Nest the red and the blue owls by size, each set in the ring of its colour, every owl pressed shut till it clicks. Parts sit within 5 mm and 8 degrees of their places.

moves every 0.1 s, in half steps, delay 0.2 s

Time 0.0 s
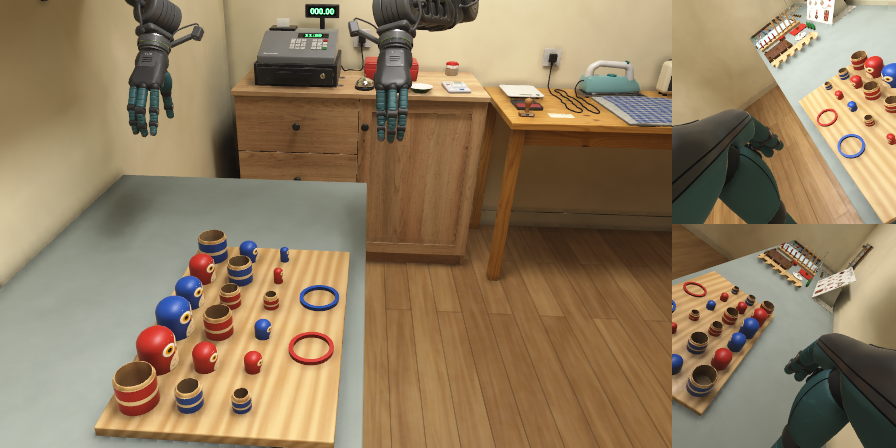C528 R412582519499600499494499400096t515488623i521606624m504606625r487607622e366496612 L527577497500600500505500600096t515512623i521394624m504394625r487393622e574531600

hold
Re506510509
Re516526524
Re528540536
Re536544541
Re543546541
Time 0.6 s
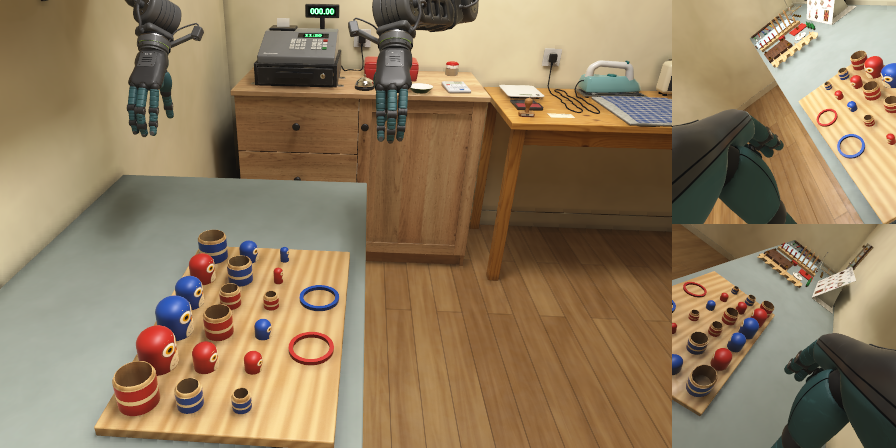C528 R412582519499600500494500400096t515488623i521606624m504606625r487607622e368499614 L527577497500600500505500600096t515512623i521394624m504394625r487393622e574531600

Re547548541
Re553550541
Re559550539
R500500500e566550536
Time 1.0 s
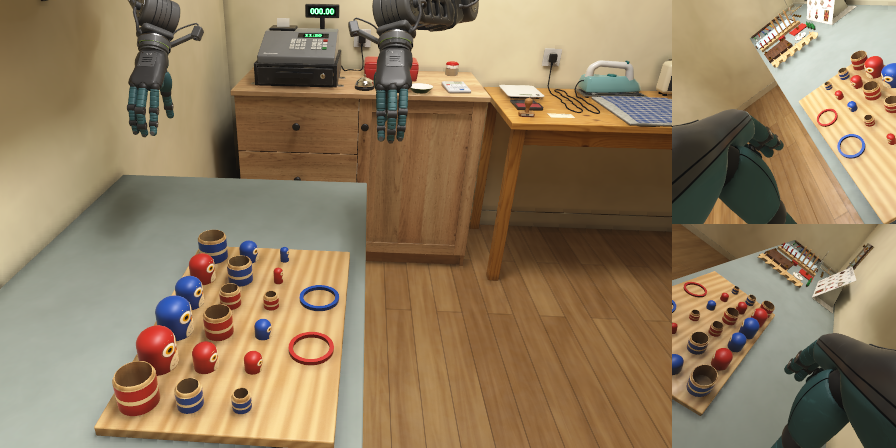C528 R412582519499600500495500400096t515488623i521606624m504606625r487607622e376508622 L527577497500600500505500600096t515512623i521394624m504394625r487393622e574531600

Re572550533
Re579546529
Re583544524
Re578536518
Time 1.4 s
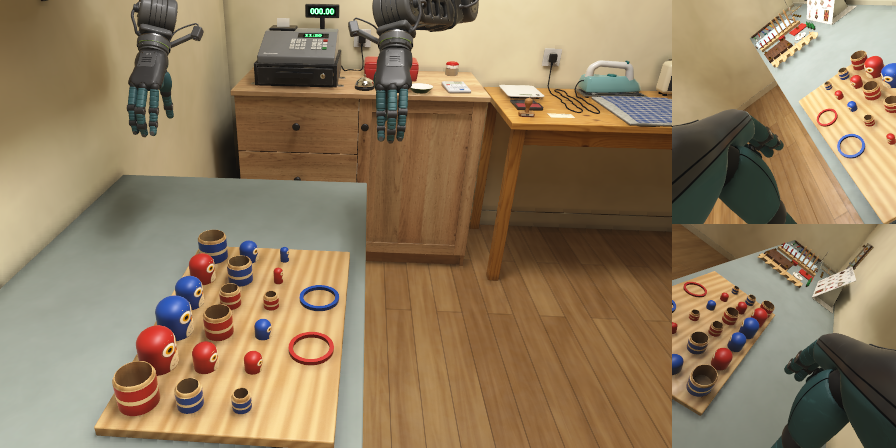C528 R412582519499600500495500400096t515488623i521606624m504606625r487607622e388517629 L527577497500600500505500600096t515512623i521394624m504394625r487393622e574531600

hold
hold
R498500501
hold
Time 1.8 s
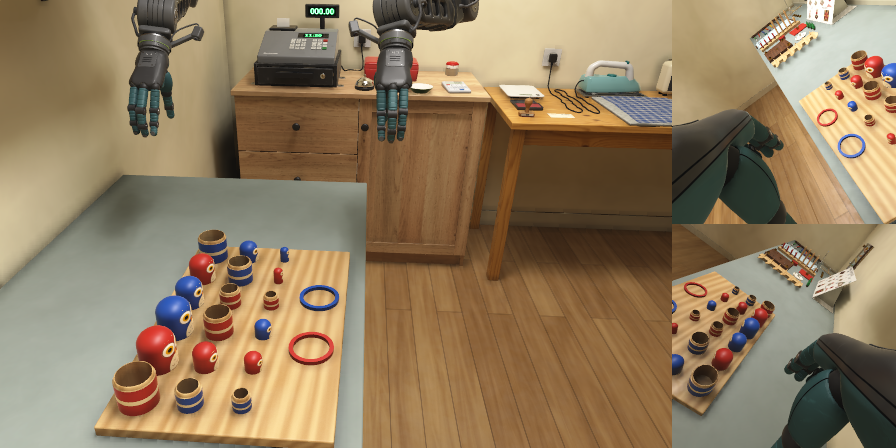C528 R413582519499600500495500400096t515488623i521606624m504606625r487607622e402524633 L527576497500600500505500600096t515512623i521394624m504394625r487393622e574531600

hold
hold
Re504506500
R500498500 L500498500
Re501512502 Le502512499
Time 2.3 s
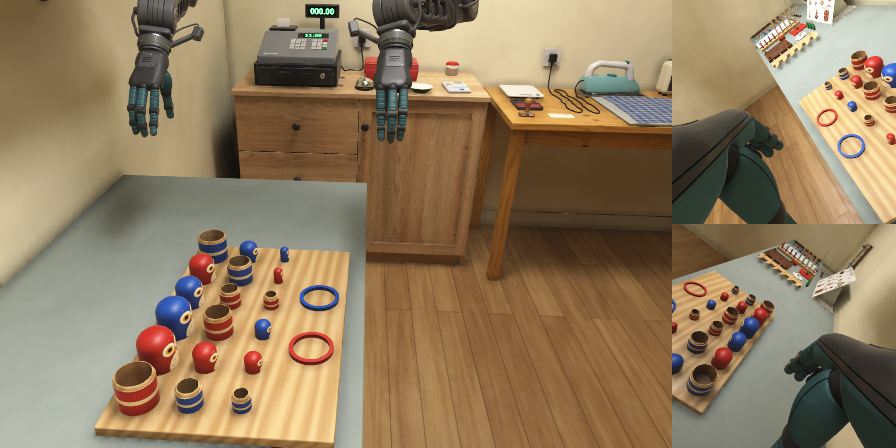C528 R412582519499600500494499400096t515488623i521606624m504606625r487607622e402524633 L527577497500600500505500600096t515512623i521394624m504394625r487393622e574531600

Re496516502 Le501518497
Re496524500 Le501524497
Re494524500 Le502526495
R499498498e493528499 Le502530495
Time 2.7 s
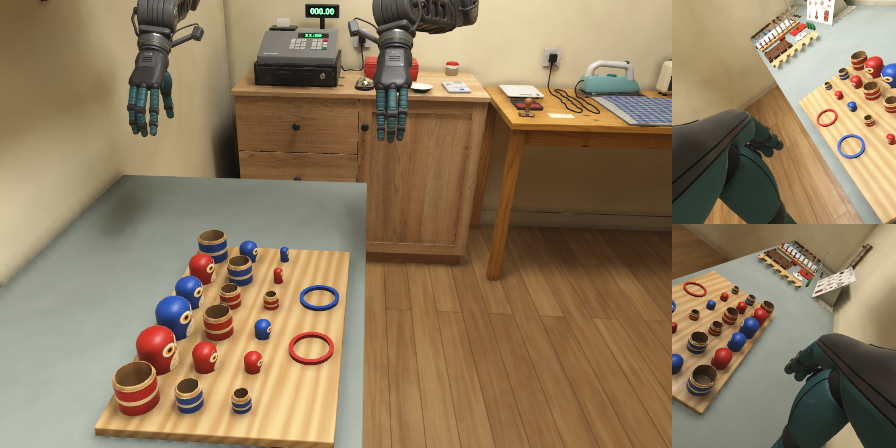C528 R412582519499600499494499400096t515488623i521606624m504606625r487607622e402526633 L527576497500600500505500600096t515512623i521394624m504394625r487393622e574533600

Re491534499 Le501536493
Re491538499 L500498500e501540493
Re490540497 Le501542491
Re490540497 Le500542489
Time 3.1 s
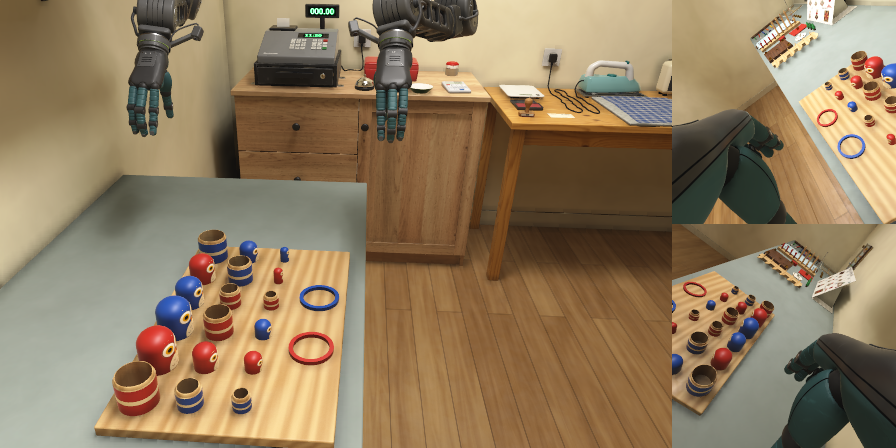C528 R412582519499600499494499400096t515488623i521606624m504606625r487607622e401532633 L527576497500600500505500600096t515512623i521394624m504394625r487393622e575539599

Re490540496 Le500544489
Re490542496 Le499544487
Re491542493 Le497544486
Re491542493 L500500500e497544486
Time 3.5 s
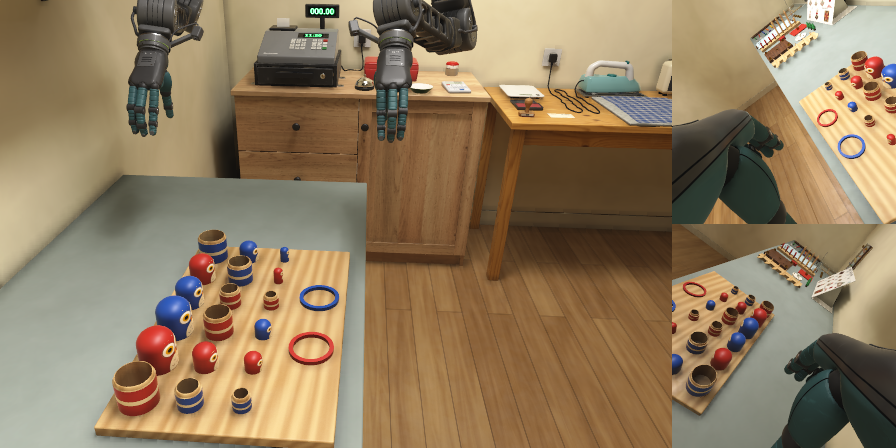C528 R412582519499600499494499400096t515488623i521606624m504606625r487607622e399540633 L527576497500600500505500600096t515512623i521394624m504394625r487393622e575548597

Re490542491 Le496542484
Re490542491 Le498542484
Re491542489 Le498542484
Re490542487 Le497542482
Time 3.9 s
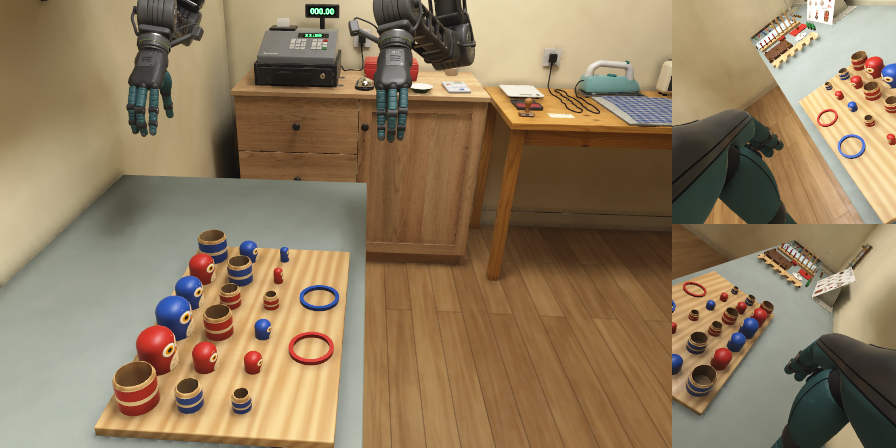C528 R412582519499600499494499400096t515488623i521606624m504606625r487607622e397548632 L527576497500600500505500600096t515512623i521394624m504394625r487393622e574557594

Re491538489 L502502499e495538483
Re492530490 Le497530486
R500502500e494524491 Le497524488
Re495520493 Le498518490
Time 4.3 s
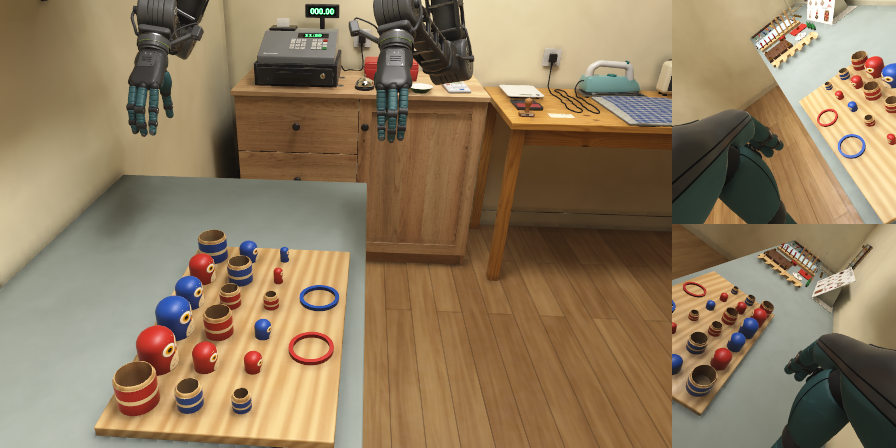C528 R412582519499600499494499400096t515488623i521606624m504606625r487607622e395557629 L527576497500600500505500600096t515512623i521394624m504394625r487393622e574565591

hold
Re498510496 Le498510496
hold
hold
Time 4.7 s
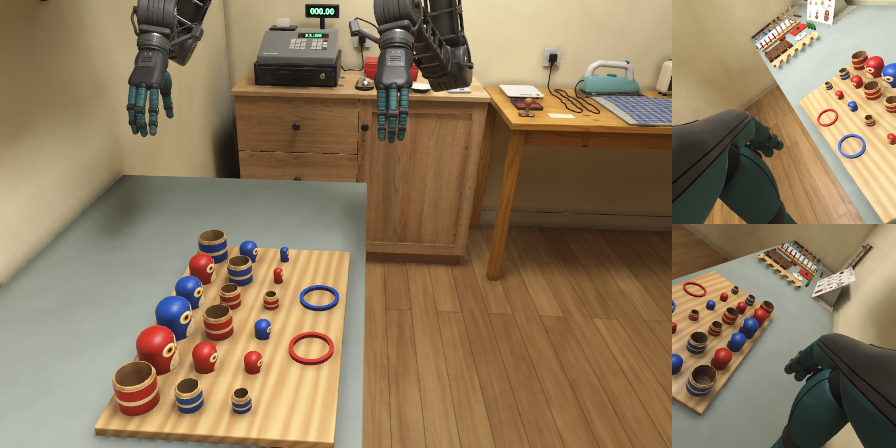C528 R412582519499600499494499400096t515488623i521606624m504606625r487607622e394561628 L527576497500600500505500600096t515512623i521394624m504394625r487393622e573569589

hold
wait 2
B500500506
B500500518
B500500533
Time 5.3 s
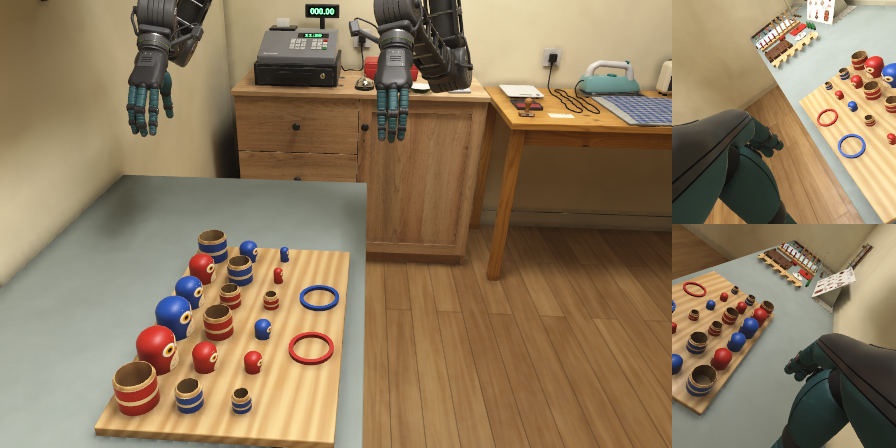C528 R412582519499600499494499400096t515488623i521606624m504606625r487607622e394562628 L527576497500600500505500600096t515512623i521394624m504394625r487393622e573569589

B500500546
B500500558
B500500568
B500500575
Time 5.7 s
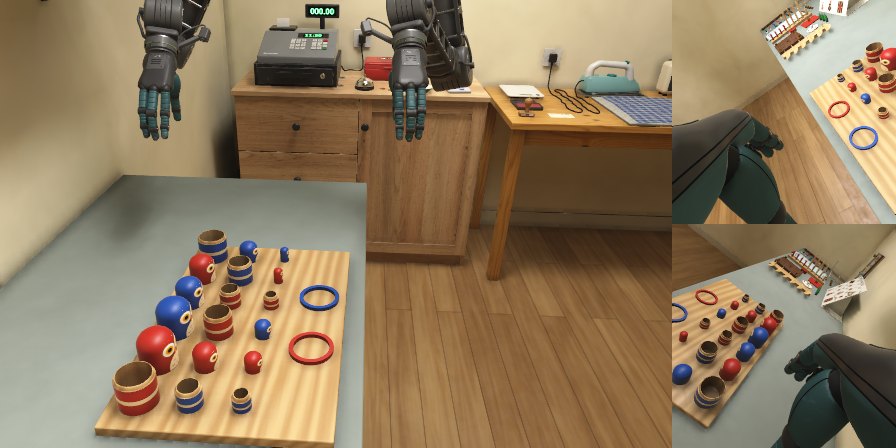C528 R421582513499600499502499400096t515488623i521606624m504606625r487607622e394562620 L536576499500600500497500600096t515512623i521394624m504394625r487393622e575569595

B500500580
B500500581
B500500581
B500500577
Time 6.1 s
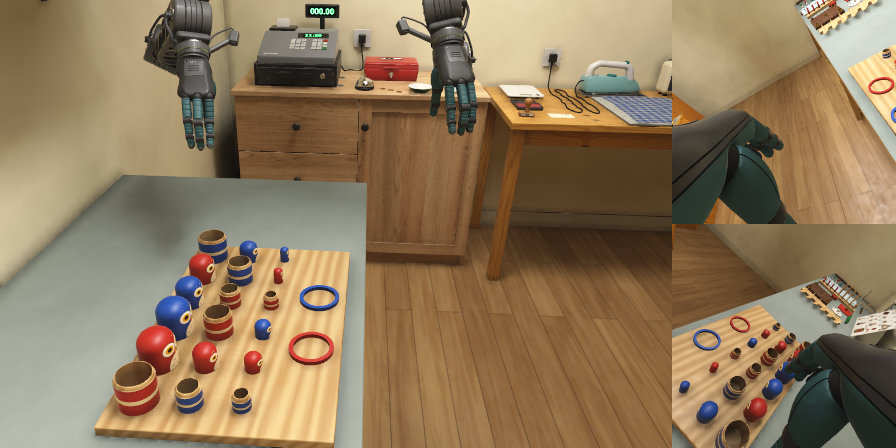C528 R444582499499600499522500402096t515488623i521606624m504606625r487607622e397562599 L560576510500600500477500597096t515512623i521394624m504394625r487393622e579569611

B500500570
B500500561
B500500550
B500500537
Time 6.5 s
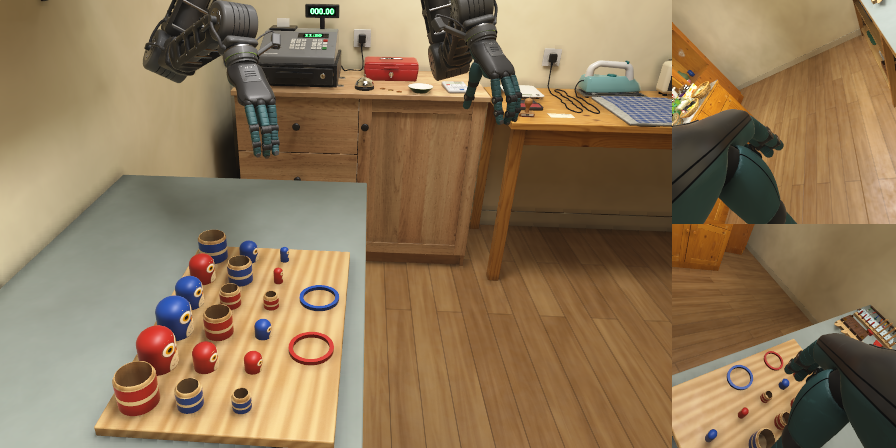C528 R472582491499600499543500409096t515488623i521606624m504606625r487607622e404562578 L583576526500600500457500590096t515512623i521394624m504394625r487393622e580569629

B500500522
B501499509
B508494501
B520486499
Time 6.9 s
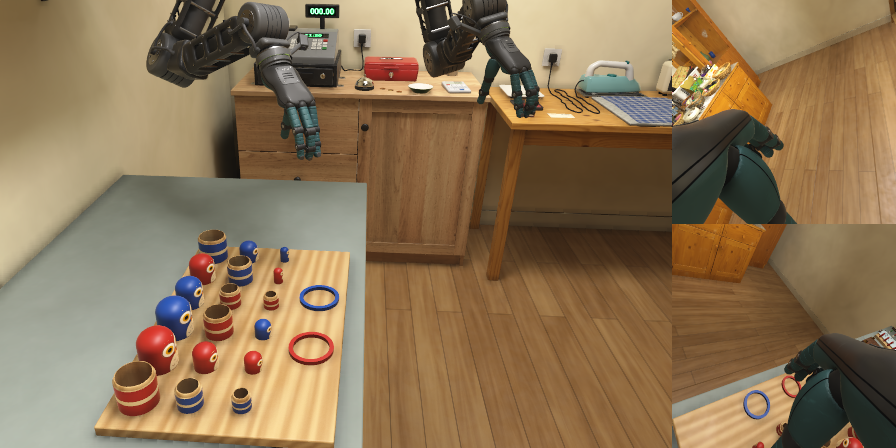C528 R486582489499600499552500415096t515488623i521606624m504606625r487607622e409562568 L593576536500600500447500585096t515512623i521394624m504394625r487393622e578569638

B534477499
B544470500
B550465500
B552463500
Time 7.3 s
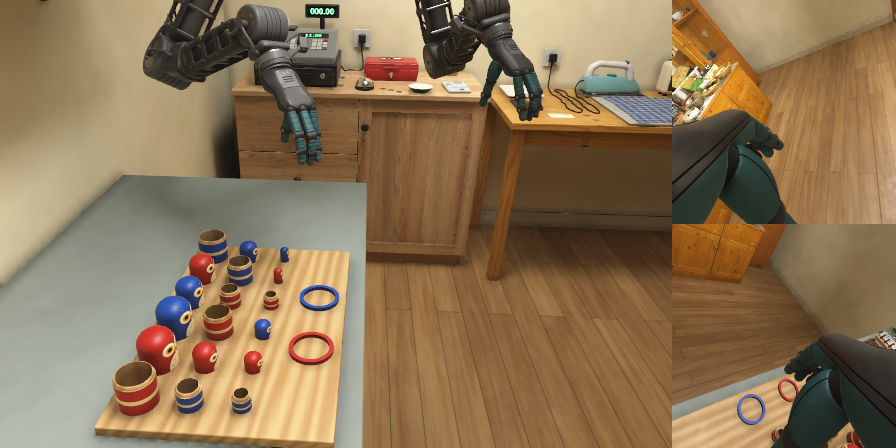C528 R486582481500600499553499415096t515488623i521606624m504606625r487607622e409562560 L593577529500600500447500585096t515512623i521394624m504394625r487393622e578569630

B551465500
B545469500
B535475500
B523484500
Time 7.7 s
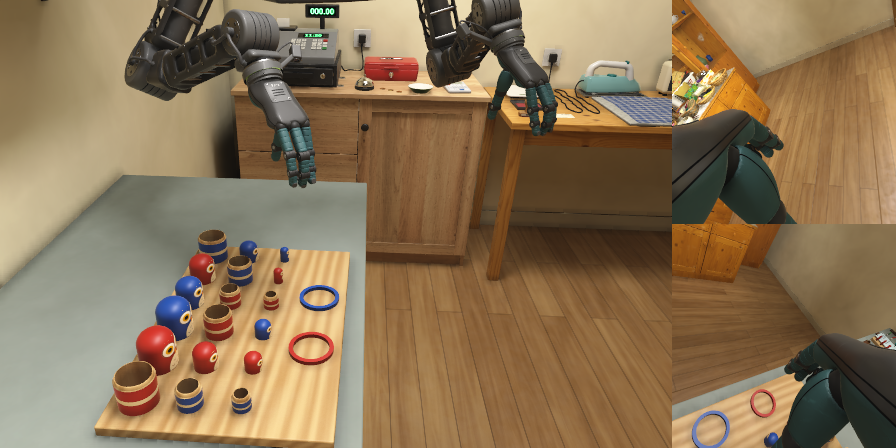C528 R484582456499600499553499415096t515488623i521606624m504606625r487607622e408562535 L591576503500600500447500585096t515512623i521394624m504394625r487393622e576569605

B511493500
hold
hold
hold
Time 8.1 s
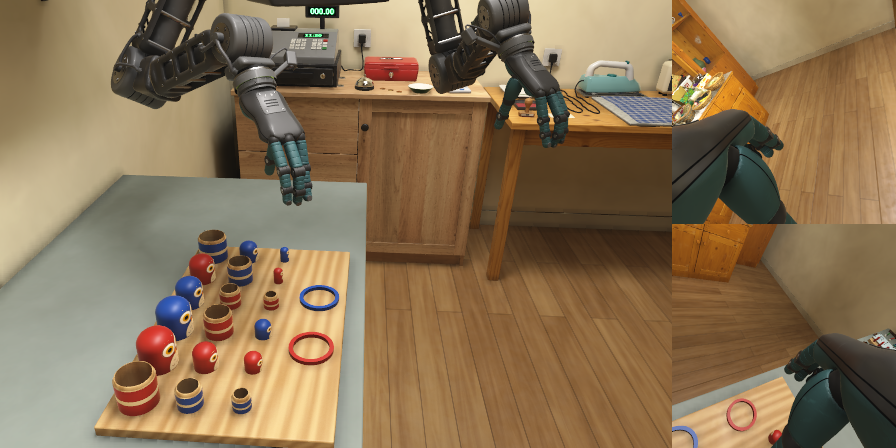C528 R484582442500600499553499415096t515488623i521606624m504606625r487607622e407562521 L591576489500600500447500585096t515512623i521394624m504394625r487393622e576569592

hold
hold
hold
hold
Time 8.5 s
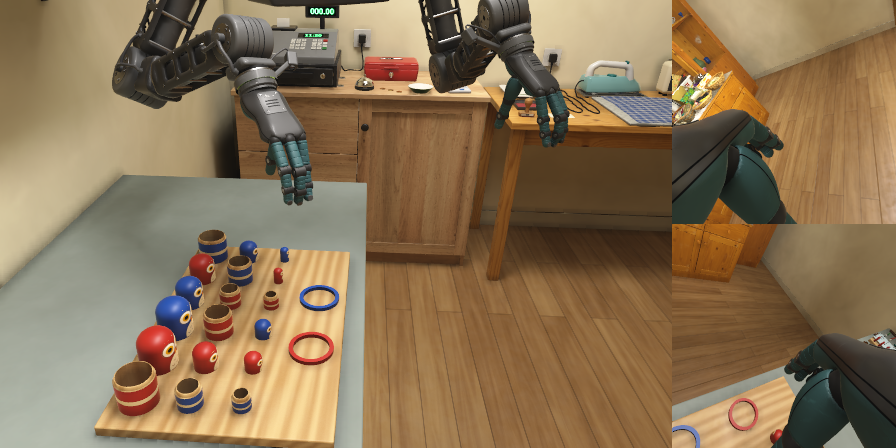C528 R484582443500600499553499415096t515488623i521606624m504606625r487607622e407562522 L591576490500600500447500585096t515512623i521394624m504394625r487393622e576569593

Ri501500500r500492501
Ri502500500m501500500r500462496
Rm502500500r502438471
Ri502500500m502500500r503449450
Rr503475455
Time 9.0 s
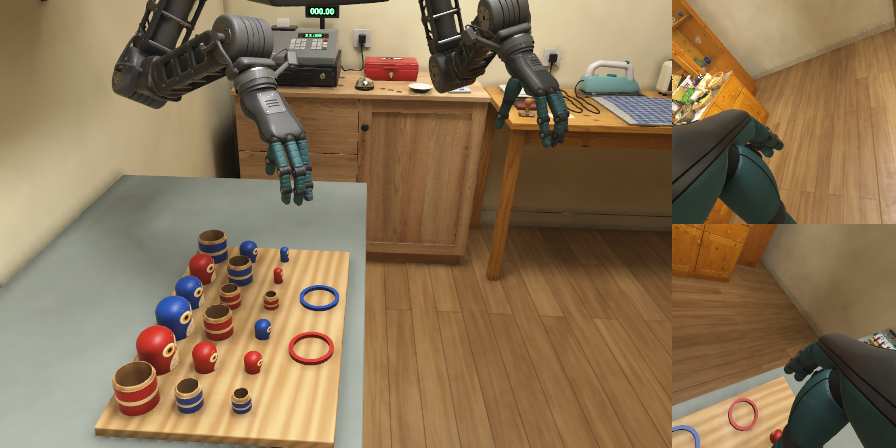C528 R484582443500600499553499415096t515488623i522605624m504606625r487591623e407562522 L591576490500600500447500585096t515512623i521394624m504394625r487393622e576569592

Rr501496475
hold
Rr500501496
R499504504500506500500t500511501i500485501m500488500
